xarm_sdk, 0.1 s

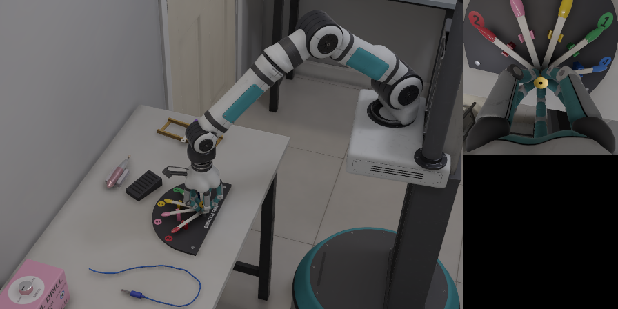R 548 357 850, 0 0 -100, -68 -73 0, 20, tips 0 -18 146, 16 -6 147, 11 15 146, -10 15 147, -17 -5 146. Base. Camera 118 1764 2300, 18 -74 -65, -97 -24 0
arm.set_servo_cartesian([548.5, 357.1, 850.2, -179.9, -0.2, -42.8])
arm.set_gripper_position(108)
arm.move_thumb(0.0, -18.0, 146.3)
arm.move_index(16.2, -5.7, 146.8)
arm.move_middle(10.6, 14.6, 146.3)
arm.move_ring(-10.3, 14.9, 146.6)
arm.move_little(-16.5, -5.2, 146.2)
base.move(0.0, 0.0, 0.0)

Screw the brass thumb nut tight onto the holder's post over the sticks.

arm.set_servo_cartesian([548.6, 356.9, 850.0, -179.7, 0.2, -42.1])
arm.set_gripper_position(29)
arm.move_thumb(0.0, -12.5, 143.8)
arm.move_index(8.2, -2.2, 142.8)
arm.move_middle(6.6, 8.1, 142.3)
arm.move_ring(-6.3, 7.4, 142.6)
arm.move_little(-9.0, -3.2, 142.2)
